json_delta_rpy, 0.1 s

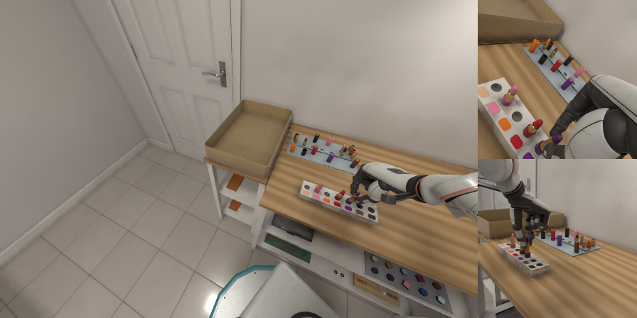R 501 127 90, 3 2 -100, 72 69 3, 1, tips 22 50 176, 23 81 178, 9 64 90, -14 60 80, -31 59 73. Base. Camera -5 213 611, 46 48 -75, 72 -70 0

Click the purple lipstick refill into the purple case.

{"arm": {"position": {"x": -0.1, "y": -0.1, "z": -1.9}, "grip": 0.00}}
